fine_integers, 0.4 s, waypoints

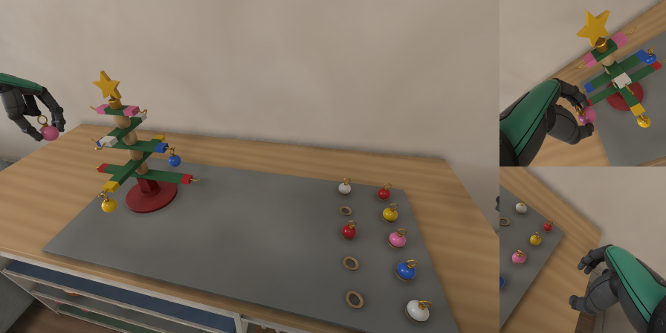R 518 -360 186, 0 1 -100, 100 0 0, 48, tips 15 15 124, 24 78 126, 6 78 125, -10 40 66, -22 39 59. L 473 565 295, -8 -9 -99, -100 -5 8, 27, tips 15 -25 124, 24 -68 126, 7 -67 125, -10 -42 56, -22 -42 52. Base. Head 14 30. Camera 152 22 527, 76 21 -62, 24 -97 -4
51833,-35973,18638,-22246,-22168,-96,4822,1473,1495,12438,2427,7834,12584,626,7801,12526,-968,4016,6596,-2166,3878,5928,47314,56491,29503,21965,-20799,72,2707,1452,-2539,12447,2404,-6773,12551,663,-6719,12530,-1023,-4228,5650,-2193,-4150,5152,0,0,0,2498,5213

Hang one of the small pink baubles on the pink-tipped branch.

51929,-35963,18521,-22232,-22151,-74,4829,1485,1466,12439,2424,7880,12582,622,7797,12523,-971,4009,6599,-2149,3880,5933,54561,56741,28717,21708,-21421,725,1211,1434,-3445,12250,2286,-6331,12449,649,-6267,12448,-1052,-4181,5705,-2160,-4164,5125,-12,2,0,2477,5220
